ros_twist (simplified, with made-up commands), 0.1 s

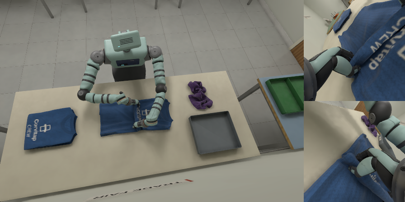R 476 15 15, 0 0 -100, 0 100 0, 3, tips 16 35 102, 18 50 105, 4 49 104. L 661 15 15, 0 0 -100, 1 100 0, 5, tips 15 -33 102, 22 -49 104, 4 -52 104. Base. Camera 957 3 1202, -38 12 -92, 16 99 6

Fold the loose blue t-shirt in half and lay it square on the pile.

right_twist: {linear: {x: -0.002, y: 0.003, z: -0.003}, angular: {x: 0.00, y: 0.00, z: 0.00}}
right_gripper: {position: 0.000}
right_thumb: {thumb_x: 0.000, thumb_y: 0.000, thumb_z: 0.000}
right_index: {index_x: 0.000, index_y: -0.008, index_z: -0.011}
right_middle: {middle_x: -0.006, middle_y: -0.014, middle_z: -0.009}
left_twist: {linear: {x: -0.004, y: 0.007, z: 0.001}, angular: {x: 0.00, y: 0.00, z: 0.00}}
left_gripper: {position: 0.000}
left_thumb: {thumb_x: 0.000, thumb_y: 0.000, thumb_z: 0.000}
left_index: {index_x: 0.000, index_y: 0.000, index_z: 0.000}
left_middle: {middle_x: 0.003, middle_y: 0.012, middle_z: 0.001}
cmd_vel: {linear: {x: 0.000, y: 0.000}, angular: {z: 0.00}}
